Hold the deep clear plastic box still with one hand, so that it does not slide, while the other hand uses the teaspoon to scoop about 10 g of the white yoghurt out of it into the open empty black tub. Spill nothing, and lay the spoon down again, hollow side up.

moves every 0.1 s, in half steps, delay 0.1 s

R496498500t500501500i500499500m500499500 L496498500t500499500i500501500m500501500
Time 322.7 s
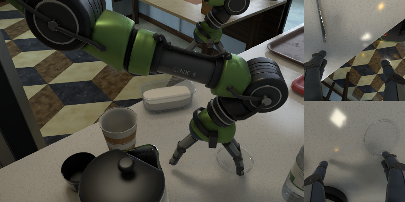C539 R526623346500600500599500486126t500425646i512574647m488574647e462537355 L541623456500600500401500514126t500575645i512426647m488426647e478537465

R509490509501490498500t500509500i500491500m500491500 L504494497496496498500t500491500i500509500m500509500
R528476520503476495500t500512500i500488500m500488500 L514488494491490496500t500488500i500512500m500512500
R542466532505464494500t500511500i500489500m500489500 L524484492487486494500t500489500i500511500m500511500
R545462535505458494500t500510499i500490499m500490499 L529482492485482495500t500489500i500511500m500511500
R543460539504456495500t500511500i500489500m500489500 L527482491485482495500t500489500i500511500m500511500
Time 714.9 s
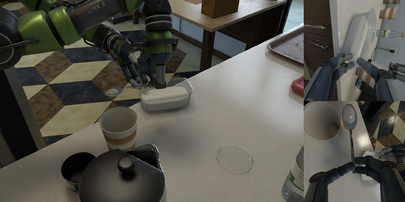C539 R493597386482598504466490594000t500492629i512508631m488508630e417556371 L487617418547555431531416455006t500515646i512488646m488495645e384554479

R451498409
R457500410498502499500
R464502409
R469502409499502497500
R471504410
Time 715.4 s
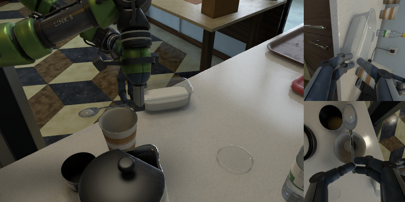C539 R482596365482598504468490594000t500492629i512508631m488508630e403559365 L487617418547555431531416455006t500515646i512488646m488495645e384554479

R472504415
R480504441
R490500471
hold
hold
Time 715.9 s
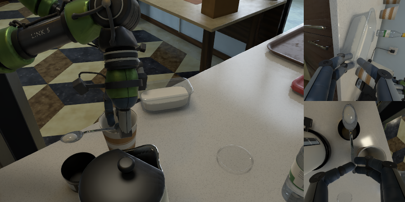C539 R477597350483598505468490594000t500492629i512508631m488508630e397559364 L487617418547555431531416455006t500515646i512488646m488495645e384554479

hold
hold
R498500499500502500500
hold
R498500499502502492500
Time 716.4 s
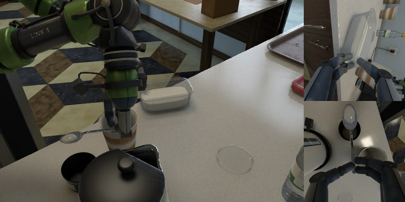C539 R477597350483598504468491594000t500492629i512508631m488508630e397559364 L487617418547555431531416455006t500515646i512488646m488495645e384554479

R500502496502504479500
R499504493501506467500
R497504492500508460500
R495502493501510458500
R495500493501510458500
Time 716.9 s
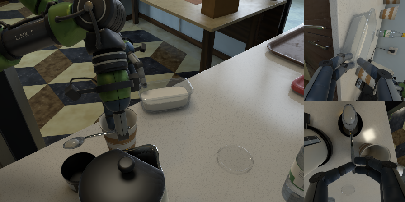C539 R478598349500600505471495595000t500492629i512508631m488508630e388558365 L487617418547555431531416455006t500515646i512488646m488495645e384554479

R494498490499512457500
R492498489499512457500
R489498490499512457500
R488498492498512459500
R487496491498514459500
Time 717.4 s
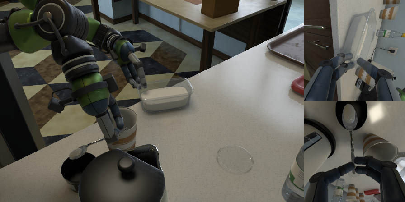C539 R477598346532595503479504598000t500492629i512508631m488508630e370555365 L487617418547555431531416455006t500515646i512488646m488495645e384554479

R485498490500516460500
R483498489500516460500
R482500491499516462500
R484500492499514466500
R486500493499512470500 Lt500494498m500501500
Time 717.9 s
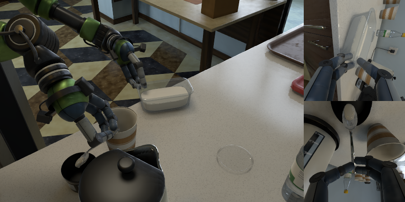C539 R475597344559580496493510599000t500492629i512508631m488508630e354549365 L487617418547555431531416455006t500515646i512488646m488495645e384554479

R489500495499508479500
R494500499499504488500
R498500499500502496500
hold
hold
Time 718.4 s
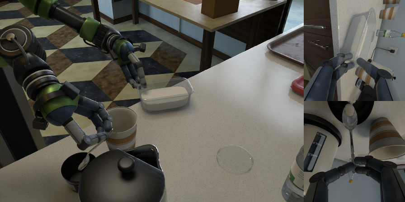C539 R473597343570571492500511599000t500492629i512508631m488508630e349546363 L487617418547555431531416455005t500514646i512488646m488495646e384554479

hold
hold
hold
hold
hold
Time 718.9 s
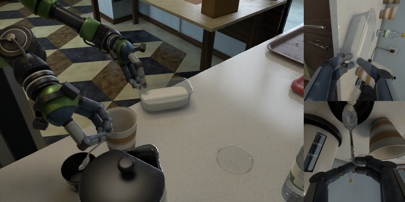C539 R473597343570571492501511599000t500492629i512508631m488508630e349546364 L487617418547555431531416455005t500514646i512488646m488495646e384554479

hold
hold
hold
hold
hold
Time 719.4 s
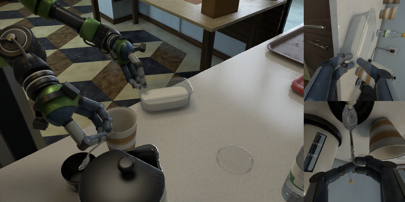C539 R473597343570571492501511599000t500492629i512508631m488508630e349546364 L487617418547555431531416455005t500514646i512488646m488495646e384554479

hold
hold
hold
R499500502
hold
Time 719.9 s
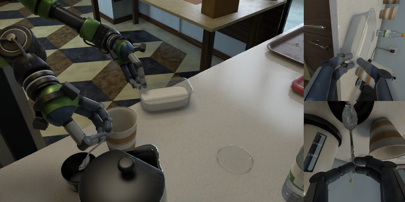C539 R473597343570571492501511599000t500492629i512508631m488508630e349546364 L487617418547555431531416455005t500514646i512488646m488495646e384554479

hold
R500500500
hold
hold
R500500500
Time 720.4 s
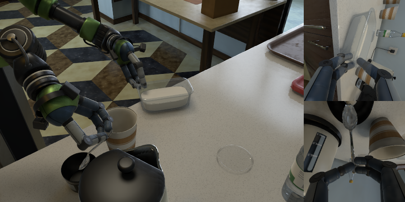C539 R473597343570571492501511599000t500492629i512508631m488508630e349546363 L487617418547555431531416455005t500514646i512488646m488495646e384554479

hold
hold
hold
hold
hold
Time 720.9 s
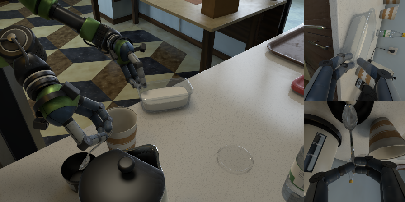C539 R473597343570571492501511599000t500492629i512508631m488508630e349546363 L487617418547555431531416455005t500514646i512488646m488495646e384554479

hold
R500500500
R507500504500494513500
R514498507500488527500
R520496510501484538500
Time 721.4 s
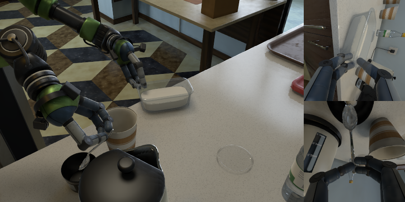C539 R473597343569572493500511599000t500492629i512508631m488508630e350546364 L487617418547555431531416455005t500514646i512488646m488495646e384554479

R519498511502482541500
R517500511501482543500
R514502512501484543500
R513500511501486543500
R513502511501486543500
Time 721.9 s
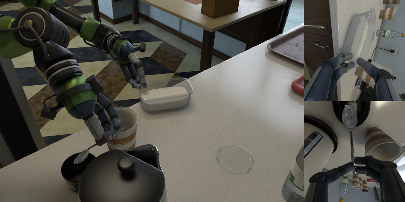C539 R477598346544590501484507598000t500492629i512508631m488508630e363553365 L487617418547555431531416455005t500514646i512488646m488495646e384554479

R511500510501486543500
R508498511503486544500
R505492509503486544500
R503488512502488541500
R505486522502490537500
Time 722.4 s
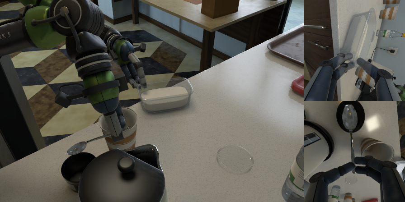C539 R478598348512599505473498596000t500492629i512508631m488508630e382558365 L487617418547555431531416455005t500514646i512488646m488495646e384554479

R508486537502492532500
R518488558500492522500
R527490576500494513500
R534492590
R537494596500498504500
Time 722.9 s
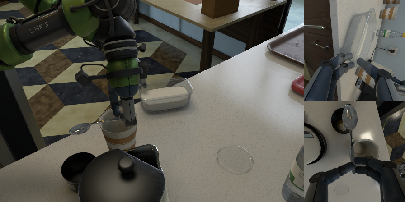C539 R481595358490599506467491594000t500492629i512508631m488508630e397559364 L487617418547555431531416455005t500514646i512488646m488495646e384554479

R543496599
R548498597
R552502594502498501500
R555506592
R560508587
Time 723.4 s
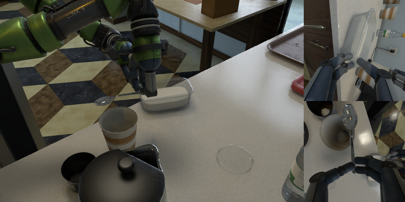C539 R491595379488599505466491594000t500492629i512508631m488508630e411558369 L487617418547555431531416455005t500514646i512488646m488495646e384554480

R562510584501498498500
R561514579503500495500
R561516575504500493500
R561520570504502491500
R562524564505502489500
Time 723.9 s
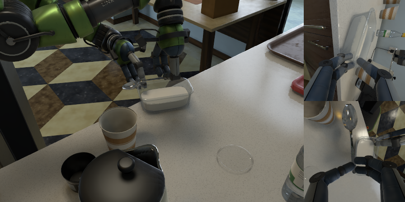C539 R505598398489599506465491593000t500492629i512508631m488508630e427553377 L487617418547555430531416455005t500514646i512488646m488495646e384554480

R561526561504504487500
R560528556505504485500
R556526550506504483500
R550524544508504479500
R541520534509504473500
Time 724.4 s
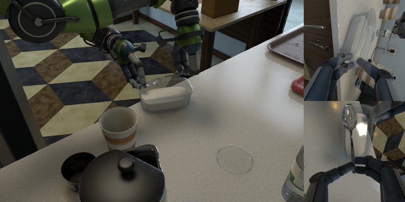C539 R519604412499600509467491594000t500492629i512508631m488508630e437547384 L487617418547555430531416455005t500514646i512488646m488495646e384554480

R533516523510504469500
R523514511510502467500
R515512505510502465500
R508512502511502468500
R503514499509502473500
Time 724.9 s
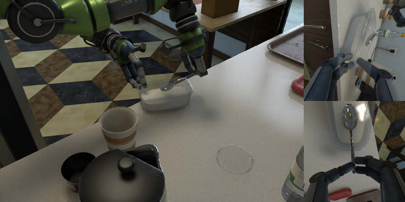C539 R528608417521596516467492594000t500492629i512508631m488508630e434549384 L487617418547555430531416455005t500514646i512488646m488495646e384554480

R496516498507500481500
R493518496504500487500
R489518495503500490500
R487516496502500492500
R482514496502500496500
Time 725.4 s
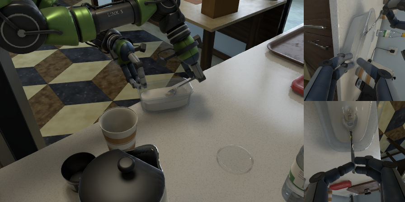C539 R528612417535591520467492594000t500492629i512508631m488508630e427552381 L487617418547555430531416455005t500514646i512488646m488495646e384554480

R480512495500500500500
R478510494499500506500
R478508494498500508500
R478506494497500510500
R477508493497500510500
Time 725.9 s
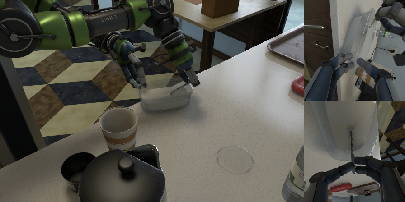C539 R524615416534592520467492594000t500492629i512508631m488508630e424554380 L487617418547555430531416455005t500514646i512488646m488495646e384554479

R480506495496500513500
R484504497495500515500
R492500498494500522500
R496498500492500525500
R502496501490500529500
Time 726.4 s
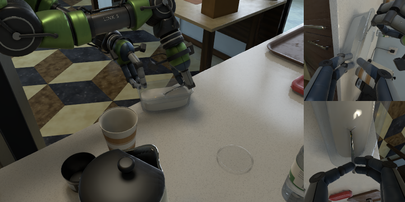C539 R520616415524595517468491594000t500492629i512508631m488508630e426553381 L487617418547555430531416455005t500514646i512488646m488495646e384554479

R504494502490498529500
R505492503491498531500
R503490504491496531500
R501486503490496529500
R499486502490496529500
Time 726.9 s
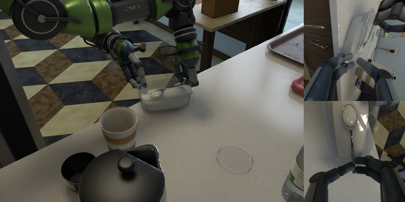C539 R521616416502599511469490594000t500492629i512508631m488508630e439546386 L487617418547555430531416455005t500514646i512488646m488495646e384554480

R500484500491498527500
R500484500492498525500
R498486499
hold
R496496498499500502500
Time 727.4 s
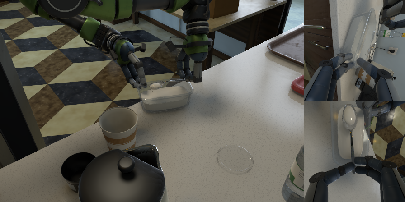C539 R521613416482598504468490594000t500492629i512508631m488508630e450538392 L487617418547555430531416455005t500514646i512488646m488495646e384554480

hold
hold
hold
hold
hold
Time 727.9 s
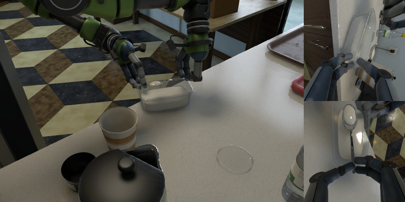C539 R520612416481598504468490594000t500492629i512508631m488508630e450537392 L487617418547555430531416455005t500514646i512488646m488495646e384554480

hold
hold
hold
hold
hold
